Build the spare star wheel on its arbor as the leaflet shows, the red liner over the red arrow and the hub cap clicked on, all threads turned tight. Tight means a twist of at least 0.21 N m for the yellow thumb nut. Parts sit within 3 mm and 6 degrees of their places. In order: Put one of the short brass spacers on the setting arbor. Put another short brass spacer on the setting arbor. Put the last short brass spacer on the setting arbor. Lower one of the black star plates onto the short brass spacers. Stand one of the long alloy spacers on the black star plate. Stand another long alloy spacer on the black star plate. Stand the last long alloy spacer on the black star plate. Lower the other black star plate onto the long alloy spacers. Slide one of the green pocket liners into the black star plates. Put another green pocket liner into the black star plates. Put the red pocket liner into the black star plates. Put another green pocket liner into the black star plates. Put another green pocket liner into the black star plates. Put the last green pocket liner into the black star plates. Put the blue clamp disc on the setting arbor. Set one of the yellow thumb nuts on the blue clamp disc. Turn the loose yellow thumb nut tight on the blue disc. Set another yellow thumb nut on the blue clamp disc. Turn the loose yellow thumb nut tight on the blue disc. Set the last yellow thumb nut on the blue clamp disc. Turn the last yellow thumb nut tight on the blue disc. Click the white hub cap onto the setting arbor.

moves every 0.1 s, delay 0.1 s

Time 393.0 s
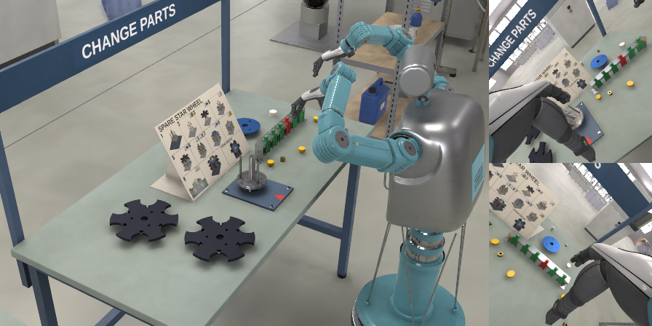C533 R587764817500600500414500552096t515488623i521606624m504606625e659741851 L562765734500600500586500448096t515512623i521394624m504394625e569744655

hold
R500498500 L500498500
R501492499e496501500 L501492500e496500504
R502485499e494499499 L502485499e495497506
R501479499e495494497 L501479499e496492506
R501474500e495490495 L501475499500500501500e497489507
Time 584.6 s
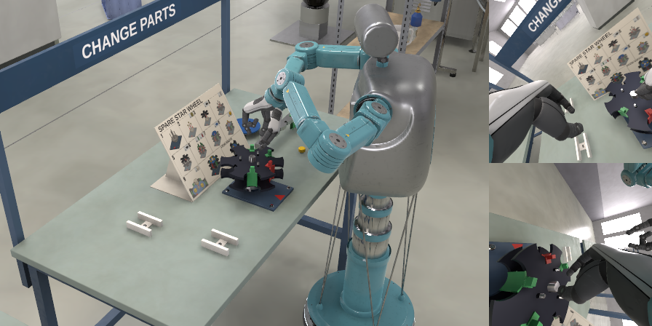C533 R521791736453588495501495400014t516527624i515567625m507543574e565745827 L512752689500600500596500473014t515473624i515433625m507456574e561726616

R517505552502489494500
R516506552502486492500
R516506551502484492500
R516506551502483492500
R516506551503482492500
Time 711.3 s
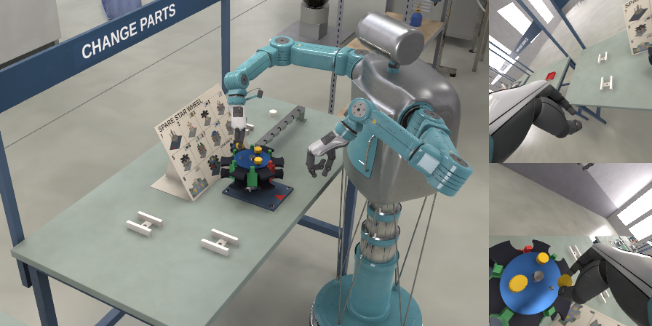C533 R500789731499600501500501400012t514527624i515562625m506545562e539735812 L557752629500600500597500526006t515468624i516438625m506456574e635726591

hold
hold
R500502500
R500506500
R501510501
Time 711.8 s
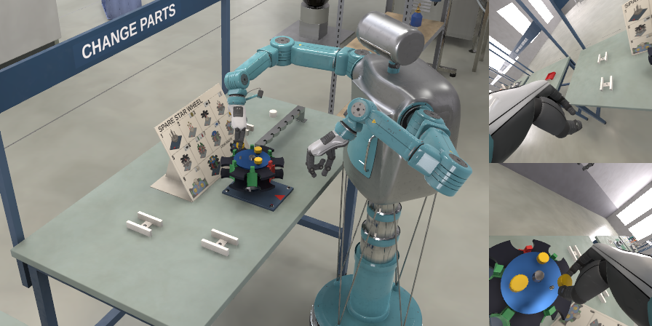C533 R500789731499600501499501400012t515527624i515563625m506545562e539735812 L557752629500600500597500525006t515468624i516438625m506456574e634726591

R501512501
R500511501
R500508500
hold
hold
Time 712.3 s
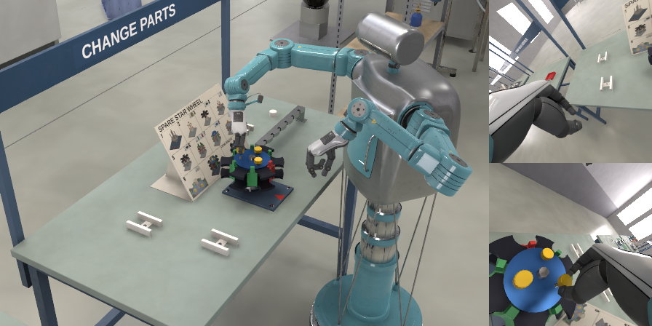C533 R500795731499600501499501400012t515527624i515563625m506545562e539738813 L557752629500600500597500526006t515468624i516438625m506456574e634726591

hold
R500501500
R501504500
R501505500
R500504500
R500504500
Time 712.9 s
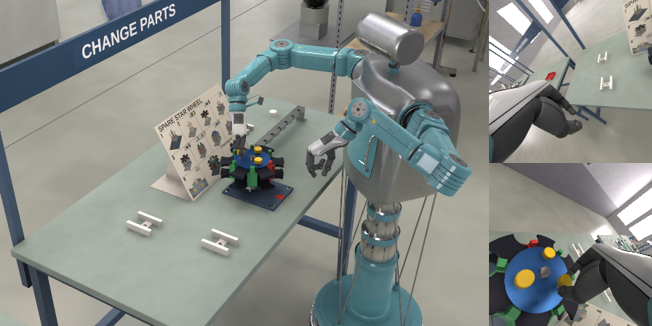C533 R501796731499600501499501400012t515527624i515563626m506545562e539739813 L557752629500600500597500526006t515468624i516438625m506456574e634726591

R500505500
R500505500
R500504500
R500503501
hold
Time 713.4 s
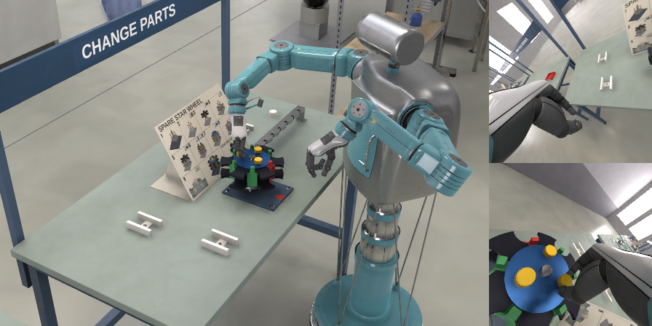C533 R500798731499600500499500400012t515527624i515563626m506545562e539740812 L557752629500600500597500526006t515468624i516438625m506456574e634726591

hold
R500501501500516499500
R500501501500531499500e505485512
R500500501500537500500
R500500501500537500500
R500501501499537500500e501495502
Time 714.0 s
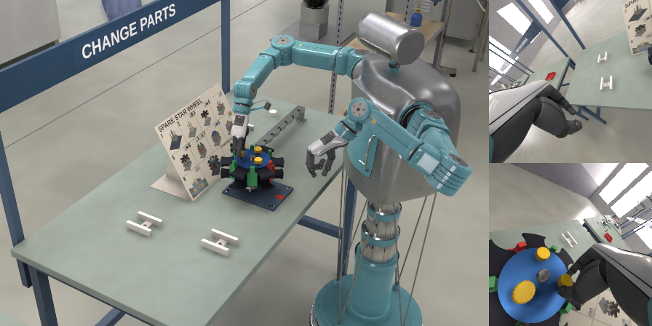C533 R500798731500600501465501406012t514527624i515563626m506545562e541735816 L557752629500600500597500526006t515468624i516438625m506456574e634726591

R501501501500538500500
R501500501500543500500
R500500501500549500500
R500500501500552500500
R500500501500554501500e487504463
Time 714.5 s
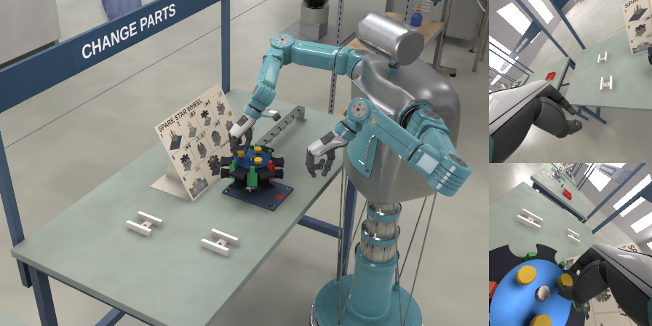C533 R500798732501600500411501455012t514527624i515563626m506545562e539735813 L557752629500600500597500526006t515468624i516438625m506456574e634726591

R501500501500555501500
R501500500500553501500t503519494i503481493e489504454
R501499500501535500500t501507498i501493498
R502499499501512500500t500499500i500501500
R501499499500483500500t500499500i500501500
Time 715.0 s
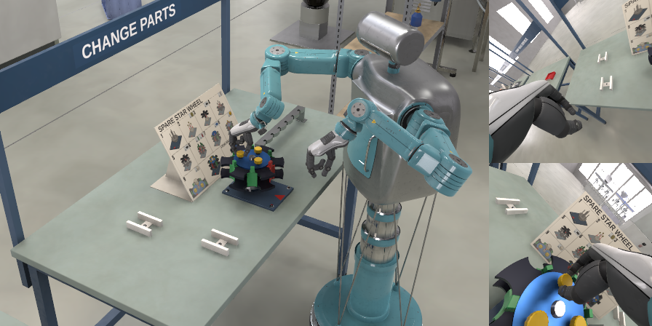C533 R500798732500600500409500541013t514527624i515564626m506545562e534737793 L557752629500600500597500526006t515468624i516438625m506456574e634727591

R501499500500461500500t500498500i500501500
R501499500500467500500t500497500i500501500
Rt500495500i500504499m500500501
Rt500491500i500511499m500499505
Rt501487500i501516499m500499506
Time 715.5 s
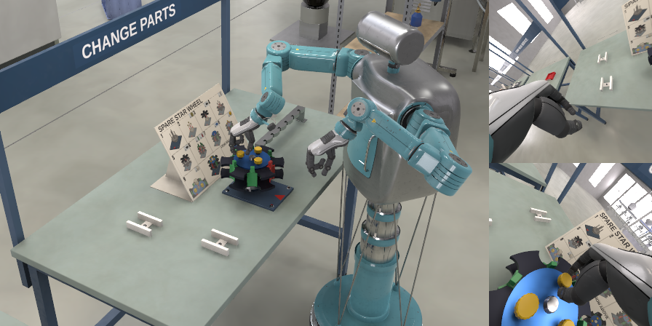C533 R501798732500600500400500504019t514523624i515568626m506545563e536736803 L557752630500600500597500525006t515468624i516438625m506456574e634727591

Rt501485500i501516500m500500506
R500500501500500500500t500491500i500509500m500500506
Rm500500505
Rt500499500m500499504
hold
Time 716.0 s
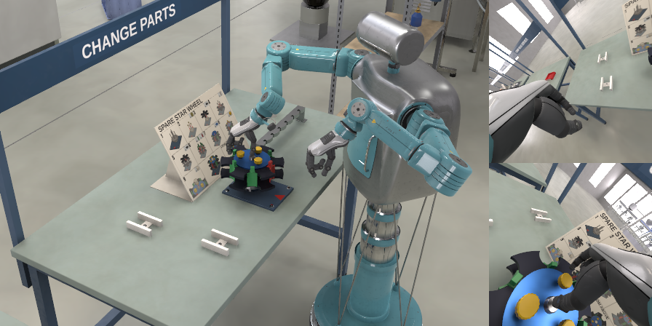C533 R501798732500600500400500504043t515508624i515586625m506544572e536736803 L557752629500600500597500526006t515468624i516438625m506456574e634727591

R500500500500500504500m500500501
R500499500500500508500
R498497500500500511500e500498499
R495495500501500513500
R493496500501500510500
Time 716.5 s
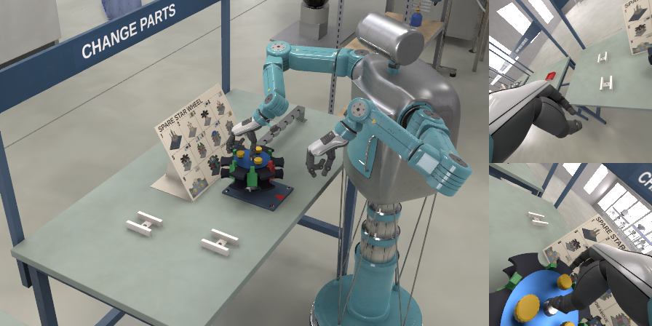C533 R500797732490599500401490504043t515507624i515586625m506544574e536736802 L557752629500600500597500525006t515468624i516438625m506456574e634726591

R491500499
R488501495500498501500
R486500489500496500500
R485500489500496500500
R484500493499496500500
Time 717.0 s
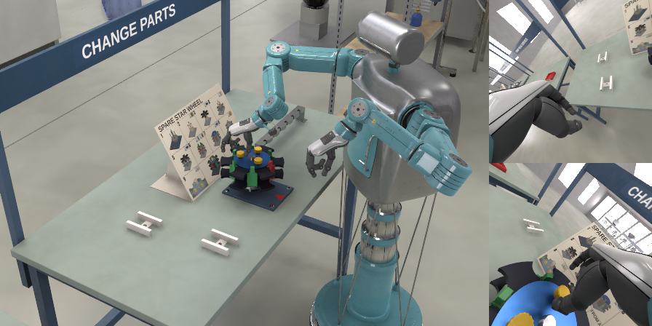C533 R495796730481598501402481501047t514504624i515586625m506544574e535737800 L557752629500600500597500526006t515468624i516438625m506456574e634726591

R485500499499495500500t500507501
R486500505500495501500t499508501
R489500510500496501500t498509501
R493500513500496500500
R498501514501495500500t492504500e504496515
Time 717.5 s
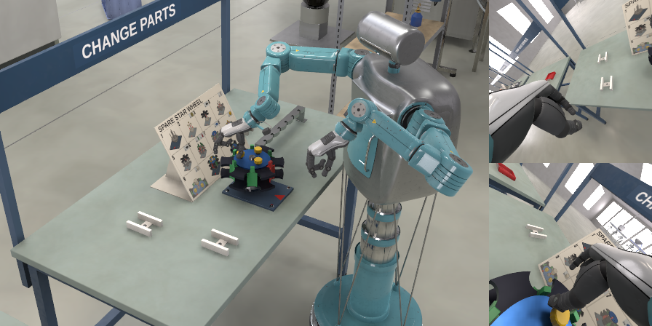C533 R488796728481598498402481494043t523508625i515586625m506544574e535737801 L557752629500600500597500526006t515468624i516438625m506456574e635726591

R503502513501494500500t490499499e504496514
R508502509500495500500t490495499
R512502505500495500500t491491499
R513502501500495500500t494488500
R514502496500494499500t498486500
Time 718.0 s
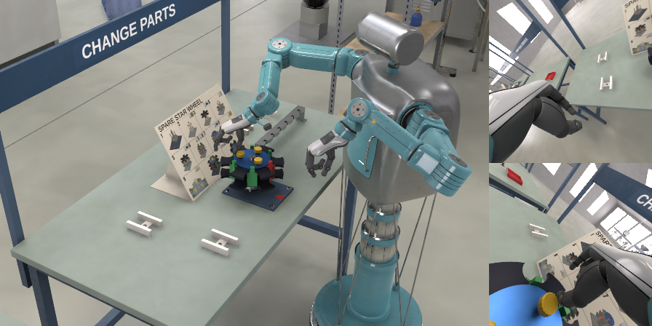C533 R489796733480598497403480486033t512517624i515586625m506544574e537736808 L557752629500600500597500525006t515468624i516438625m506456574e634727591

R512501491500495499500t502487500
R508501488500495500500t505489500
R504500485500495500500t508494500
R499500485500495500500t510499501
R494500487499496500500t511503501
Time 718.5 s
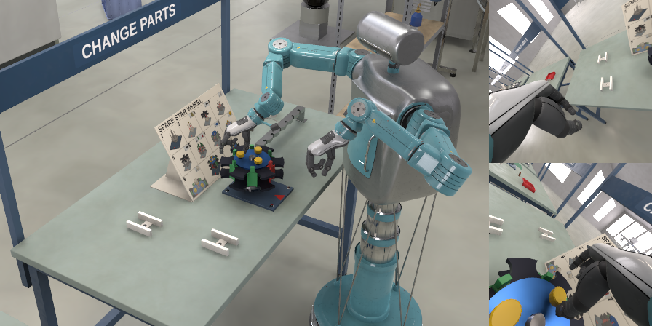C533 R494797730481598496405481477050t505500623i515586625m506544574e537736808 L557752630500600500597500525006t515468624i516438625m506456574e634727591

R489500490499496500500t511507501
R486501496499496500500t508511501
R486501502500496501500t503511501
R490500507500496501500t499511500e502495506
R493500510500495500500t496509500e504495511
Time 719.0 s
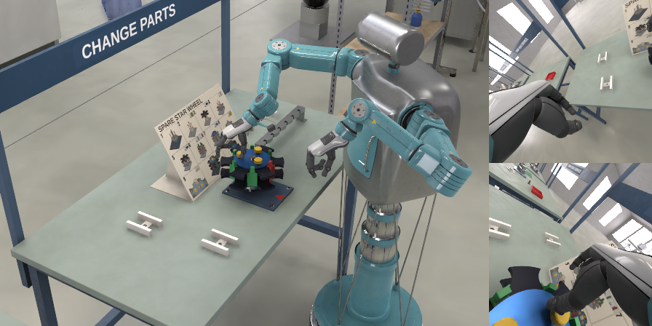C533 R490797725482598494407481469048t524502624i515586625m506544574e537736806 L557752629500600500597500526006t515468624i516438625m506456574e634727591

R497501512500495500500t493505500
R502502513500495500500t491500500
R508502511500495500500t488496500
R512503508500495500500t488490500
R514503503501495499500t491486500
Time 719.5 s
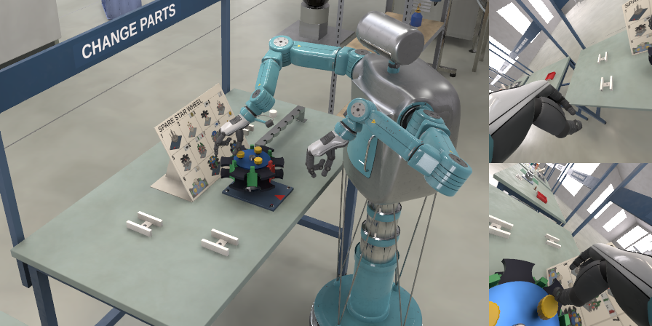C533 R489796729482598492410480462030t519520623i515586625m506544574e539735812 L557752629500600500597500526006t515468624i516438625m506456574e634726591

R515503497501495499500t496483500
R513502491500495499500t501482500
R511502487499495499500t505485501
R506501485499495500500t508491501
R500500485500495500500t511498501
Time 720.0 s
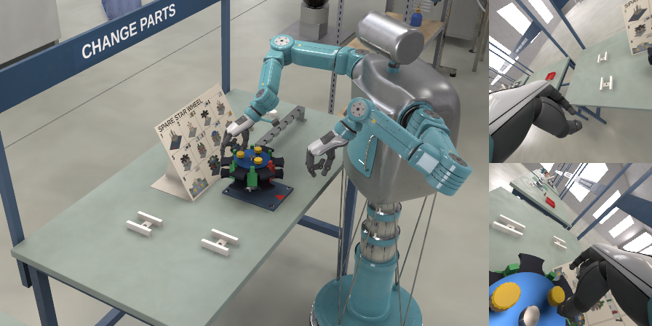C533 R494797728483598491413481454049t504501622i515586625m506544574e540735813 L557752630500600500597500525006t515468624i516438625m506456574e634726591

R495500487500496500500t512503501
R490500490499496500500t512508502
R487501495499496501500t507511501
R487501501499495501500t501512501e500496500
R490501506500495500500t497513501
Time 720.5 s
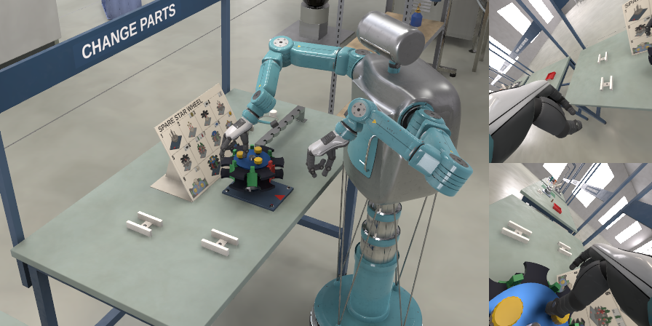C533 R492797723484598490417481447053t522497624i515586625m506544574e538735810 L557752629500600500597500526006t515468624i516438625m506456574e635726591

R492500510500496500500t496510500
R496501513500495501500t491505500
R501502514500495500500t492499500
R507502512500495500500t488495500
R512503508501495500500t489489500
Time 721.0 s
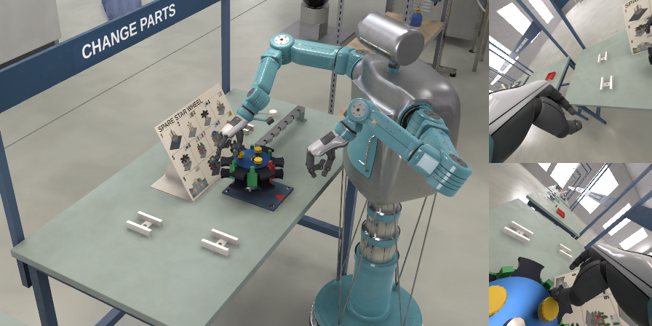C533 R489796726485598488422480441031t523519624i515586625m506544574e539733813 L557752629500600500597500526006t515468624i516438625m506456574e634726591

R514503504501495499500t491484500
R516503499500495499500t496480500
R515503494500495499500t502479500
R513502489500495499500t505481500
R508502485500495499500t513487501
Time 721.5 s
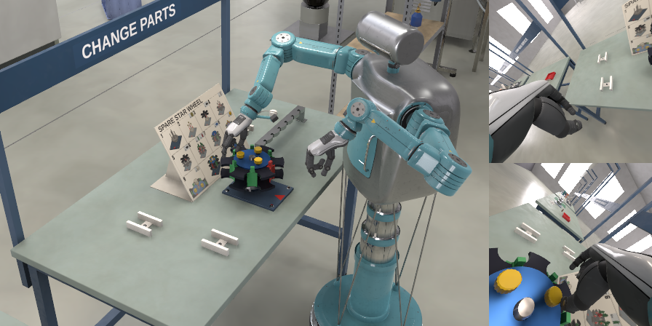C533 R494796728485598487427481434040t502510622i515586625m506544574e541733816 L557752630500600500597500525006t515468624i516438625m506456574e634726591

R502501485499495500500t512497501
R496501487499496500500t513504501
R491502489499496500500t511510501
R488501494499495500500t505513501
R488500500499495500500t498513500
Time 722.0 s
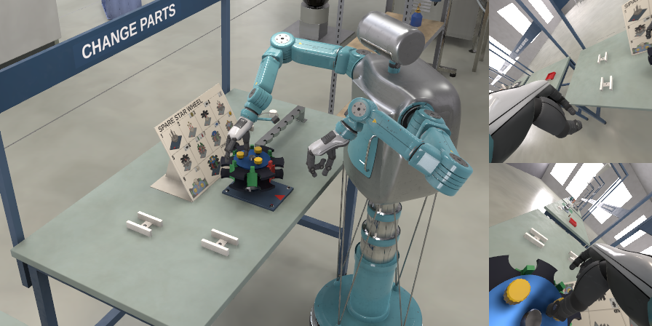C533 R495797721487598486433481428054t521496623i515586625m506544574e539732812 L557752629500600500597500526006t515468624i516438625m506456574e634726591

R490500506500495500500t495511500
R491500510500496501500t494507500e501492501
R489498511500497501500t492502500
R487497510500498500500t491498500
R491498507501492499500t493495501e500493498
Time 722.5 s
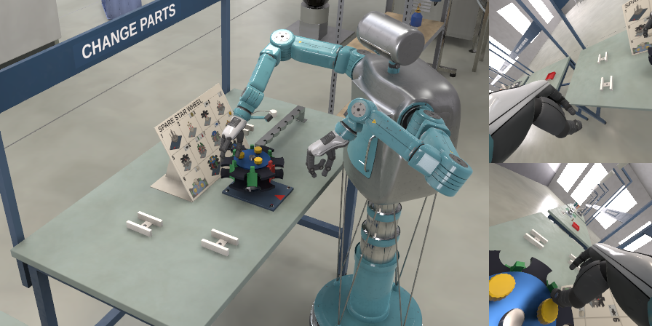C533 R490796723488598485439481423035t522515623i515586625m506544574e539728811 L557752629500600500597500526006t515468624i516438625m506456574e634726591

R497498502502485499500t496495501e499498497
R500499500502482500500t498495501
R501500500502481499500e499525503
R501499501502481499500
R503500502502478499500t500504500i500497500e499530498
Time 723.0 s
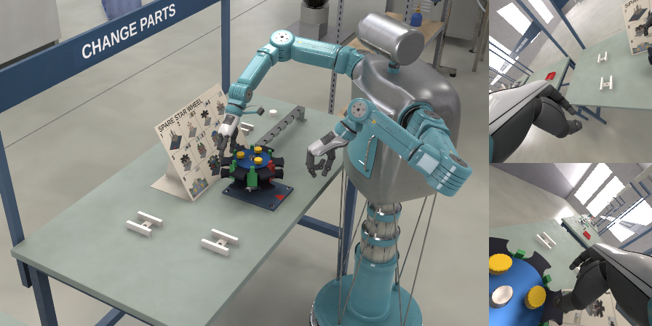C533 R488795725493599486458484410043t515507624i515586625m506544574e539731811 L557752629500600500597500526006t515468624i516438625m506456574e634727591

R507499504504468500500t500509500i500491500e497531489
R513501507505456500500t500512500i500487500
R516500508506448500500t500510500i500489500
R518500508506444501500t501504500i501495500
R519499508506443503500t500497500i500499500e491495451
